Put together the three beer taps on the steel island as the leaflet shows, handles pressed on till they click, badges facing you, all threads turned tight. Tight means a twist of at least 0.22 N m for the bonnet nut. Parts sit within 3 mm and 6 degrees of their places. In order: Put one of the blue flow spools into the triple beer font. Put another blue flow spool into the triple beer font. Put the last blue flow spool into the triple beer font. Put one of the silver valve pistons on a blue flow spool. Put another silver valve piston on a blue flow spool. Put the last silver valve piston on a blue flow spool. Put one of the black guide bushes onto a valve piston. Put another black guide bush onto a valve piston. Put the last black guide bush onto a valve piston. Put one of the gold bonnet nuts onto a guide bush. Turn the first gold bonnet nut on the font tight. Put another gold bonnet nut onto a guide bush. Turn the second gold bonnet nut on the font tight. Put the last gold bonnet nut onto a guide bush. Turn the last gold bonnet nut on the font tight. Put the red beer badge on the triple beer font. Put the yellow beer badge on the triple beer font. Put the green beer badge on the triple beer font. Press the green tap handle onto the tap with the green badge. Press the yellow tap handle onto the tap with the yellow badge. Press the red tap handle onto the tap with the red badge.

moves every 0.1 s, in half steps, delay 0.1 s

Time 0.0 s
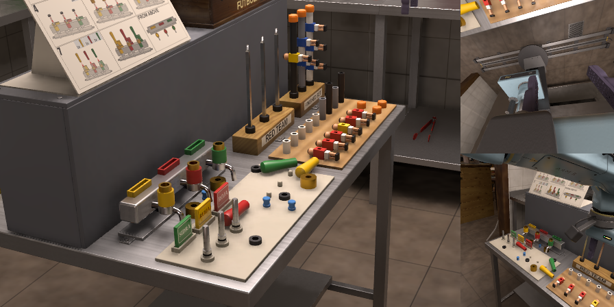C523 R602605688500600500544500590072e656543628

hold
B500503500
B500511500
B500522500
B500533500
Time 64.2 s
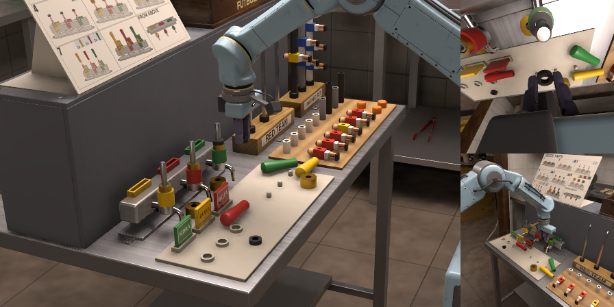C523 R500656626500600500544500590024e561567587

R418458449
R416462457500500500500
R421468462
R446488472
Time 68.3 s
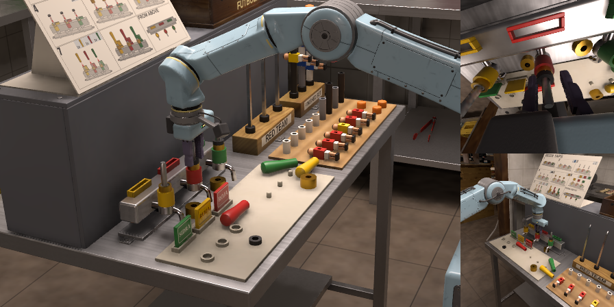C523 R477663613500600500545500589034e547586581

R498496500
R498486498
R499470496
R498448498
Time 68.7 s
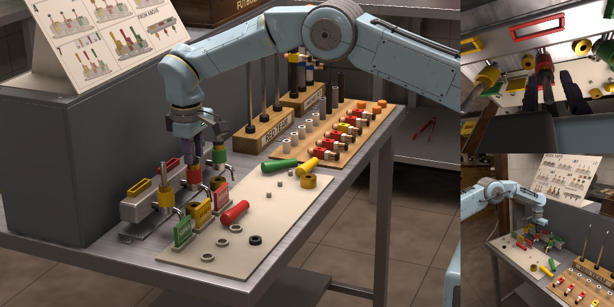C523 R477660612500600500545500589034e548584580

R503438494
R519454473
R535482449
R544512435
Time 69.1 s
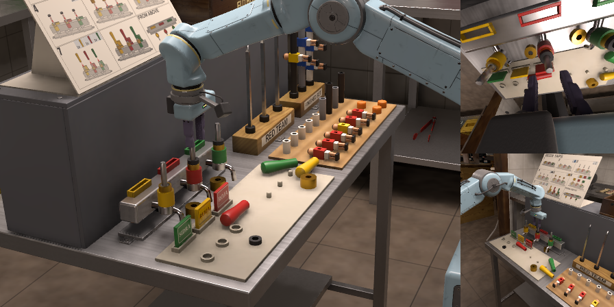C523 R481651607500600500545500589034e552573576

R549536429
R550550425
R549548427
R549548427e510472475
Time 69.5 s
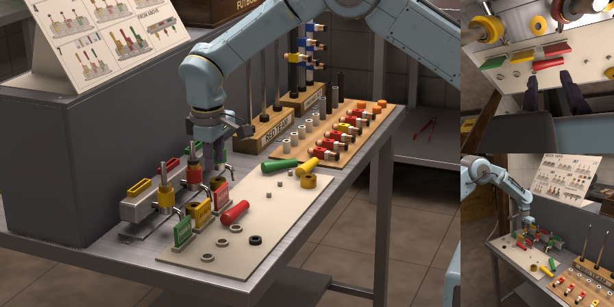C523 R491660591500600500545500589034e555563569

R549548427
R550550425
R547546427
R546546433
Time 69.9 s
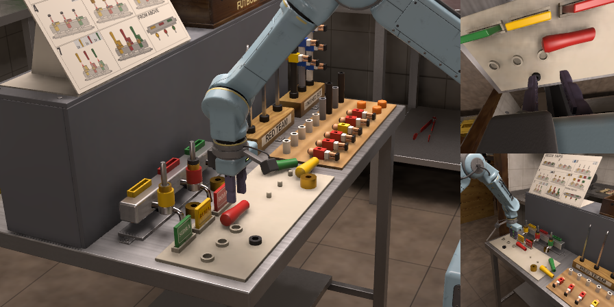C523 R502670575500600500545500589034e556559563

R541546442
R525540464
R511530486
R502516498
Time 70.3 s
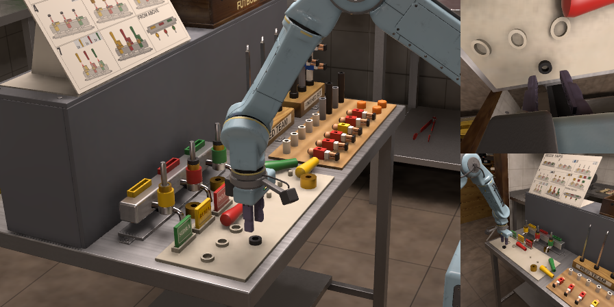C523 R508679566500600500545500589034e554561559

R500504500
hold
hold
R500514500
R500526498
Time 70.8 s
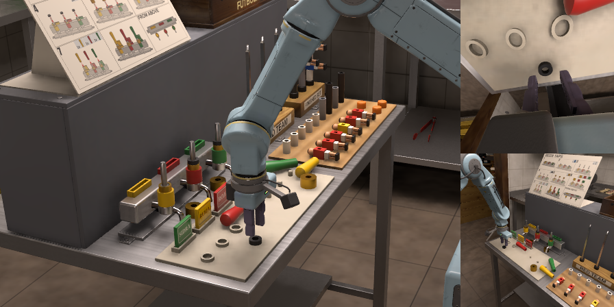C523 R508679566500600500545500589034e553562559

R500530498
R500524498
R500514498
hold
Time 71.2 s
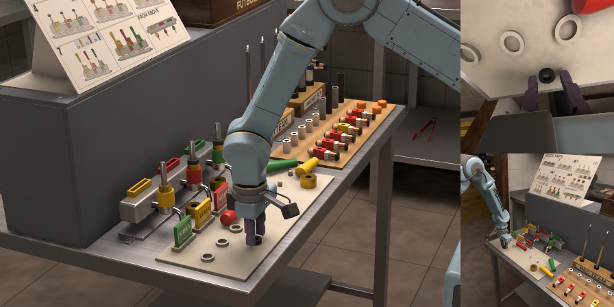C523 R508685566500600500545500589034e550565559

hold
R502500502500500500486
R501500504
R501500504
hold
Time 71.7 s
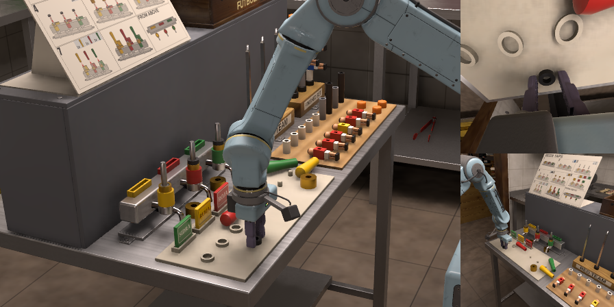C523 R508685566500600500545500589023e551565559

R500500500500500500494
hold
hold
R498486502
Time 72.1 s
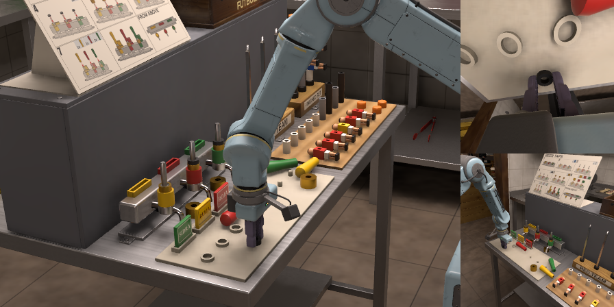C523 R508685566500600500545500589023e551565559

R493470503
R473454514
R449444524
R434438531
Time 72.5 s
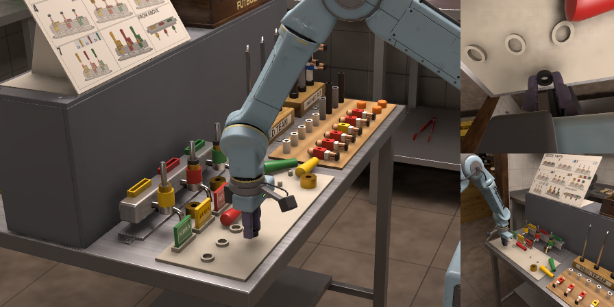C523 R504678568500600500545500589023e553562560

R429434532
R429434532
R429434532
R429434532
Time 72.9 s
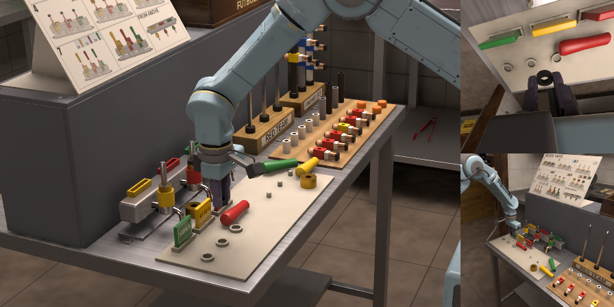C523 R489664575500600500545500589023e552564562

R429434532
R434438531
R434440529
R438452528
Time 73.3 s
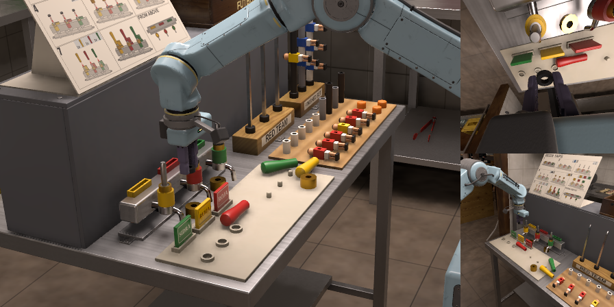C523 R474649582501600500545500589023e547572564

R445470523
R465496516
R484518507
R496520501
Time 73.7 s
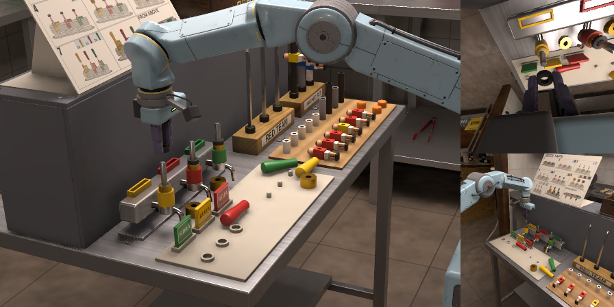C523 R464645587501600500545500589023e542584565

hold
hold
hold
R500502500
R502506502
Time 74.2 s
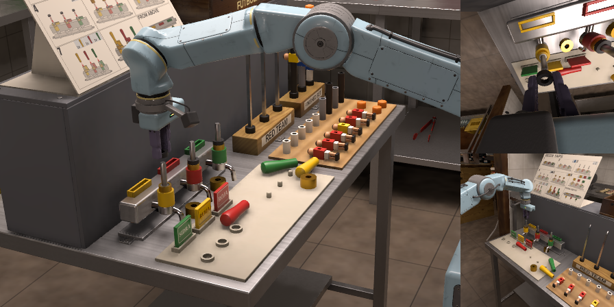C523 R464647587500600500545500589023e542584565

R502510502
R502512502
R500512500
R500512500
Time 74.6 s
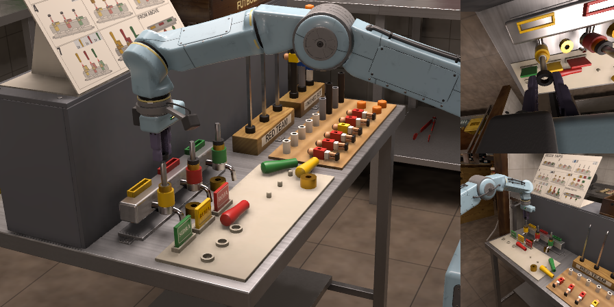C523 R464649587500600500545500589023e542585566

R500512500
R500512500
R500512500
R500512500
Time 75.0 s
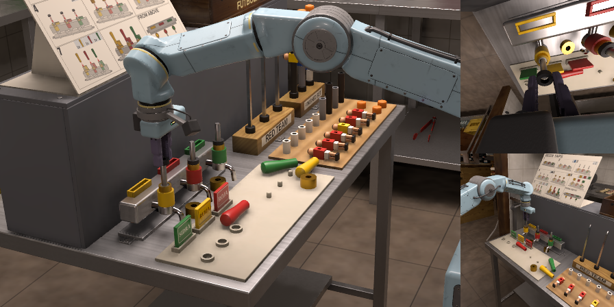C523 R464652587500600500545500589023e541586566

R500512500
R500510500
R500510500
R500512500
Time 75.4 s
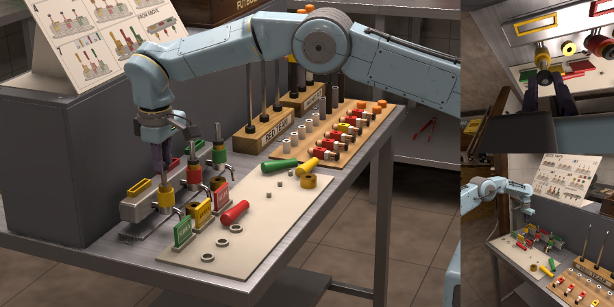C523 R464654587500600500545500589023e541587566

R500512500
R500512500
R500512500
R500512500
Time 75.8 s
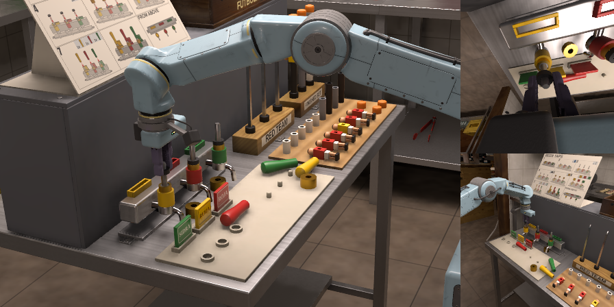C523 R464657587500600500545500589023e541588566

R500512500
R500512500
R500512500
R500510500
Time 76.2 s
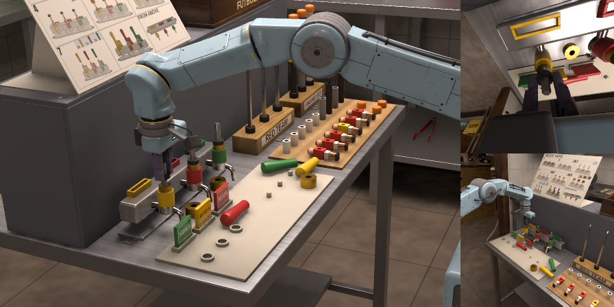C523 R464659587500600500545500589023e540589566

R500510500
R500512500
R500512500
R500510500
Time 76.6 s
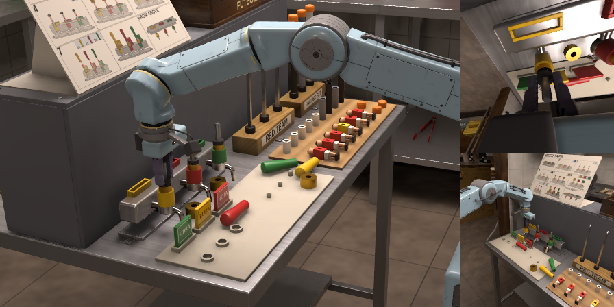C523 R464662587500600500545500589023e540590566

R500506500
hold
hold
R500502500500500500525
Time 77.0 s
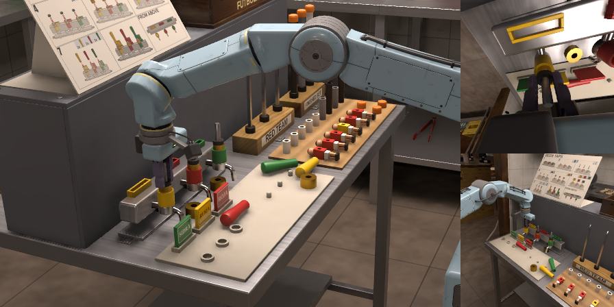C523 R464663587500600500545500589023e540590566

hold
R500502500
hold
hold
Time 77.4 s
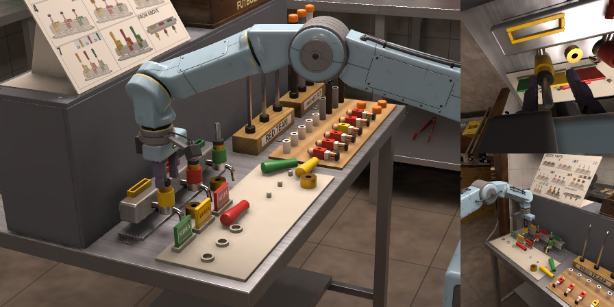C523 R464663587500600500545500589048e540590566

hold
R500494500
R498480498
R499460496
R498438498
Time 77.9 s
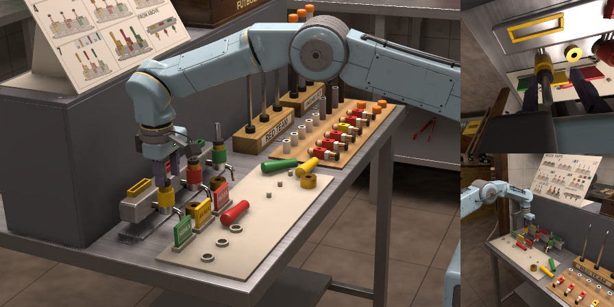C523 R464660587500600500545500589048e541588566

R511434506
R541454523500502500500
R568482540500506500500
R585506547500508500500
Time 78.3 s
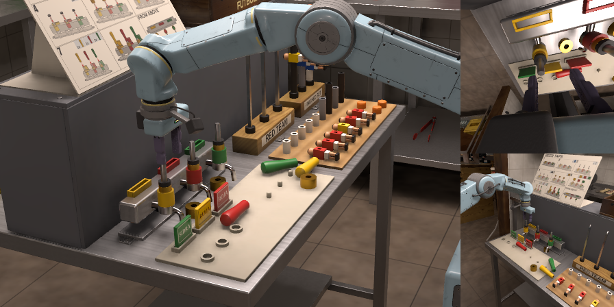C523 R470649590500600500546500589048e547575568

R589524548500508500500
R591530550500508500500
R589528550500508500500
R589528550500508498500
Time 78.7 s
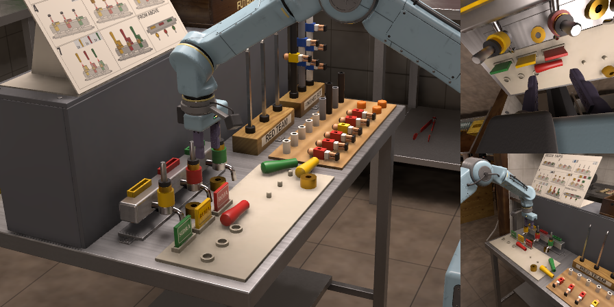C523 R489654600499600500551500586048e557563574

R591528550500510498500
R591530550500510500500
R591530550500508500500
R589530550500508500500
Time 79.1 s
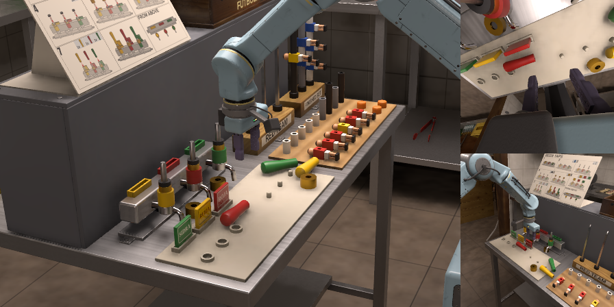C523 R509660611500600500557500582048e566558581

R589528550500508498500
R589528548500508498500
R585532547500508500500
R566538538500506500500
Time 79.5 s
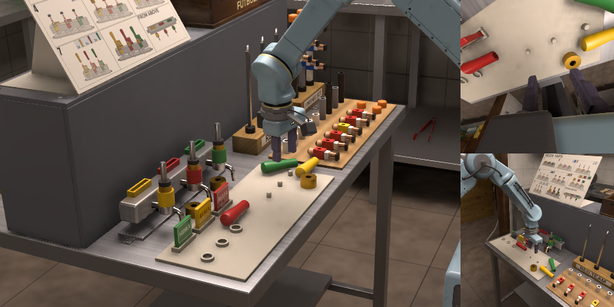C523 R528667622500600500562500578048e573556589

R548544525500504500500
R524542512
R509534506
R500516502
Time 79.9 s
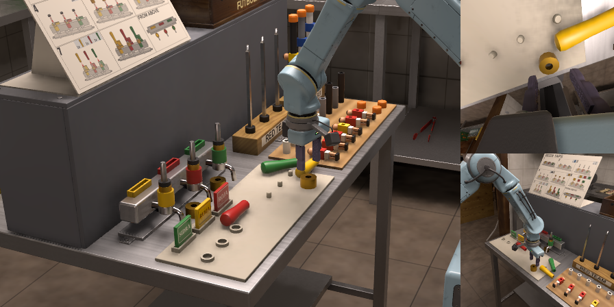C523 R537676627500600500564500577048e574560594

R500504500
hold
hold
R500512500
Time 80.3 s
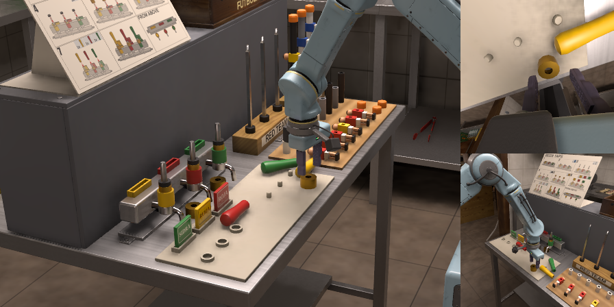C523 R537677627500600500564500577048e574560594

R498524500
R498530500
R498528500
R500526500
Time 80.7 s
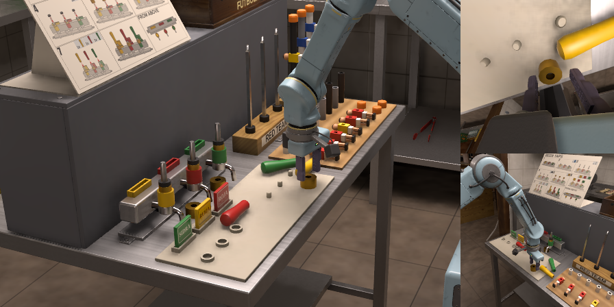C523 R537682627500600500564500577048e571564596

R500522500
hold
R500504500
hold
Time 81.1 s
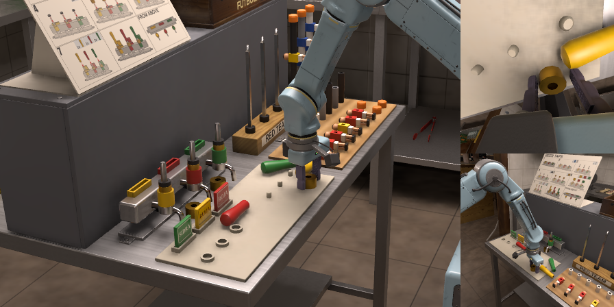C523 R537685627500600500564500577048e570566597

hold
R502500502500500500481
R504500503
R504500503
hold
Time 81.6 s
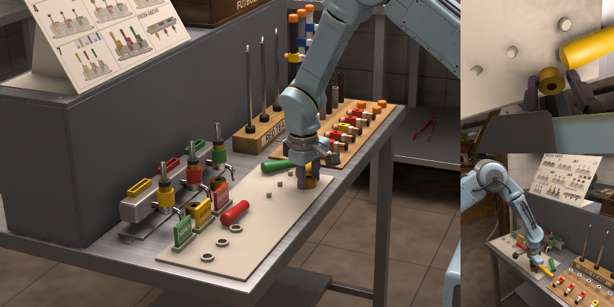C523 R537685627500600500564500577036e571566597

hold
R500484500
R496466501500496500500
R481446505500480500490
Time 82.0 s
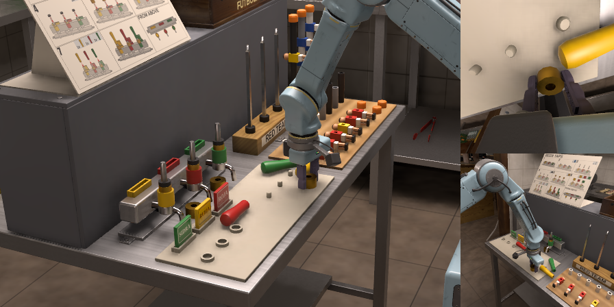C523 R537683627500600500564500577035e572564597

R462436510498462498500
R449436513498448498500
R445444515500440500500
R445450515500438500500
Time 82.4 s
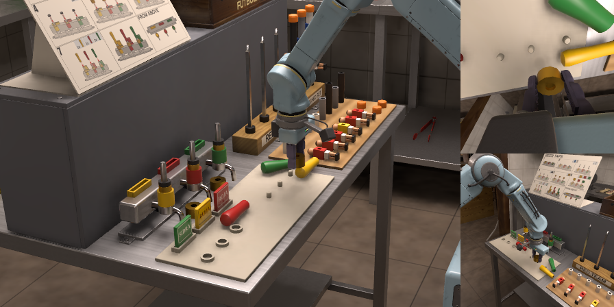C523 R529670629501600500538500593035e574561596

R443452514500436500500
R445454515500438500500
R449454513500440500500
R447454513500438500500
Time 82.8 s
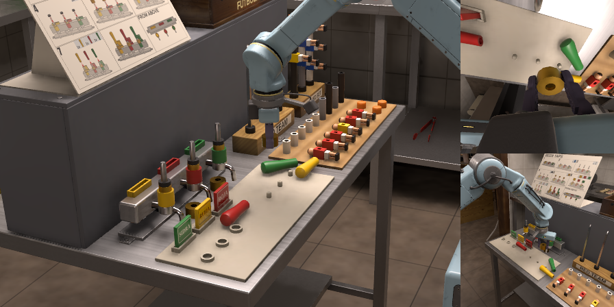C523 R517660633501600500492500600035e574563598

R445452513500436500500
R445452513498438500500
R443452514498438500500
R443452514500440500500
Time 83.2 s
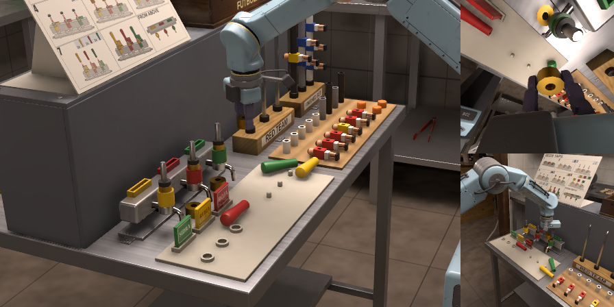C523 R505649636501600500447501585035e570569599

R449456513500446500500
R462476510500460500500
R479502504500476500500
R491508503
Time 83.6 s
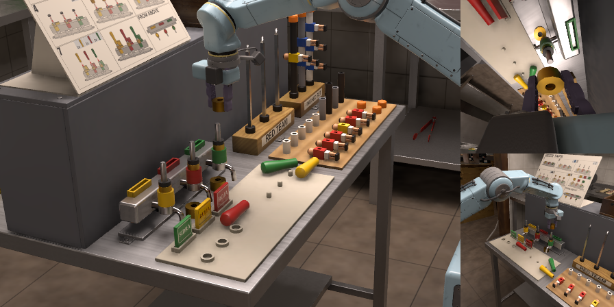C523 R495643638501600500421501561035e564576599

hold
hold
hold
R500510500
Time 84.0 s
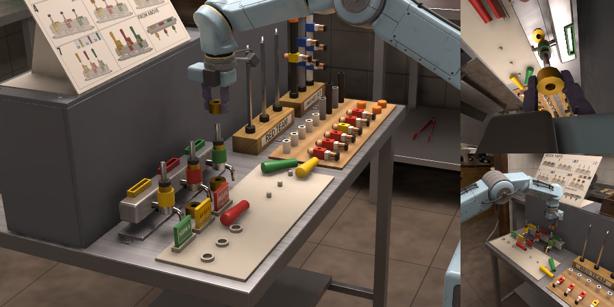C523 R495643638501600500420501560035e564577599

R498524500
R498536500
R498540498
R500536500
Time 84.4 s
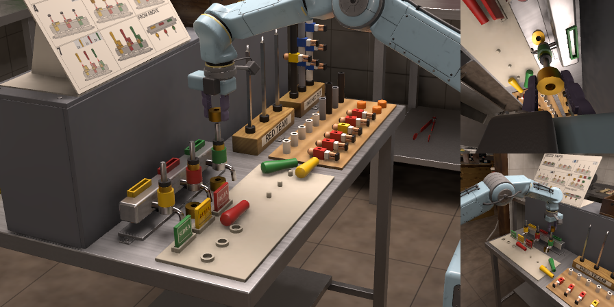C523 R494650638501600500420501560035e563579600

R500530500
R500524500
R500522500
R500522500
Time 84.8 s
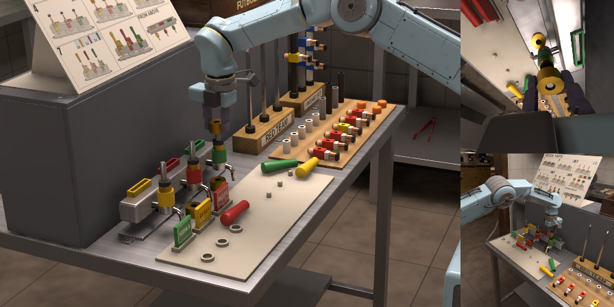C523 R494656638501600500420501560035e563582601

R500522500
R500514500
hold
hold
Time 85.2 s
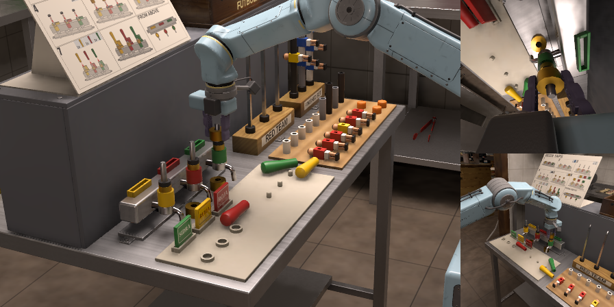C523 R494659638501600500420501560035e562583601

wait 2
R502502502
R502506502
R498508500
R498508498
R502508500
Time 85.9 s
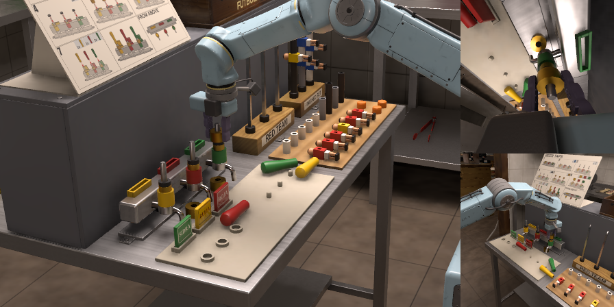C523 R494660638501600500420500560035e562584602

R504510503
R500510500
R496508497
R498508498
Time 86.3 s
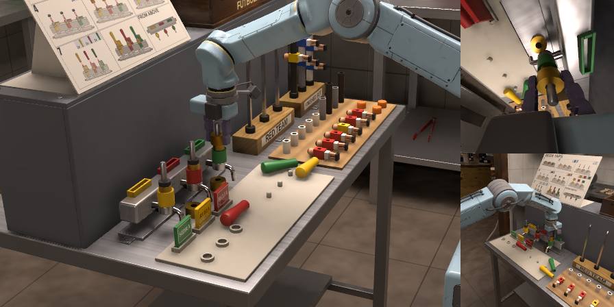C523 R494662638501600500420501560035e562585602

R500508500
R500498500
hold
hold
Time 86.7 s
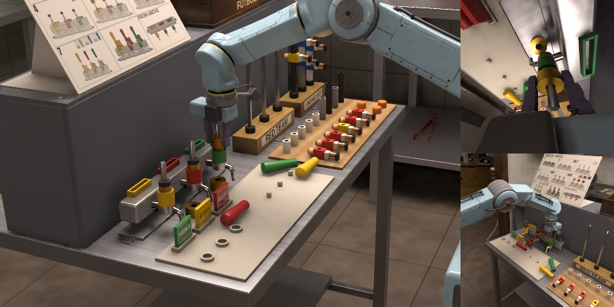C523 R494663638500600500420500560035e562585602

hold
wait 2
R493498495500542502500
R487500492500584502500
R483502491500600502500
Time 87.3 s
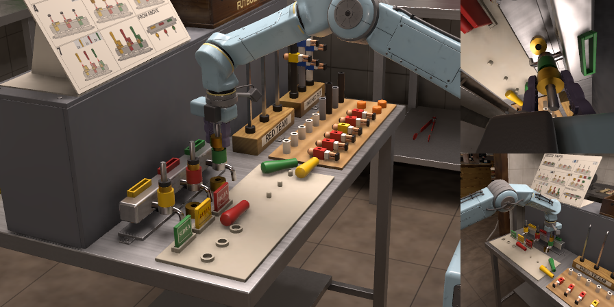C523 R494663638500600500434500575035e561585600

R481502493502608502500
R480504497502610502500
R480502501502612502500
R481502503502612502500
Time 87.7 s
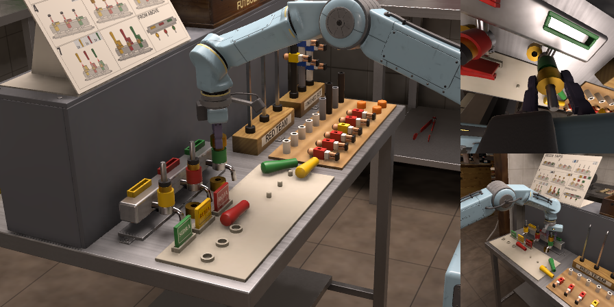C523 R490663637500600499508501600035e556588596

R481502507502612500500
R484502509502612500500
R486502512502614500500
R488502512502614500500
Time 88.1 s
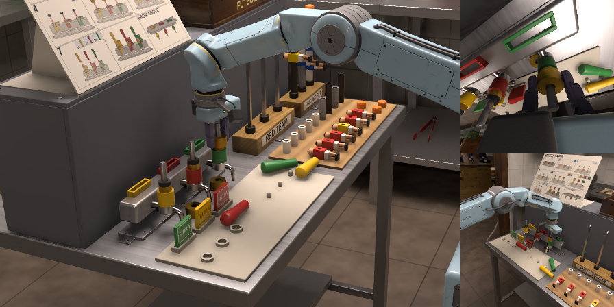C523 R488664639500600499580501560035e552594594

R492502513502612500500
R496502513502612500500
R498502514502610498500
R502500513502608498500
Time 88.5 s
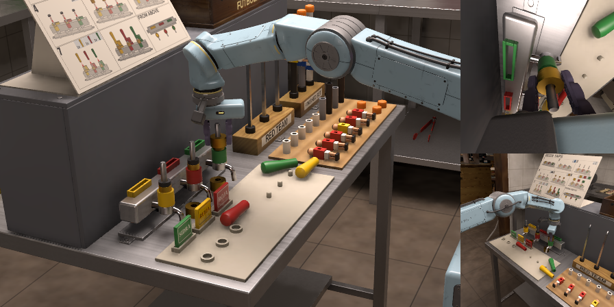C523 R487664643500600499598500481035e551599594

R504500511502606500500
R503500507502586500500
R500500502502544500500
hold
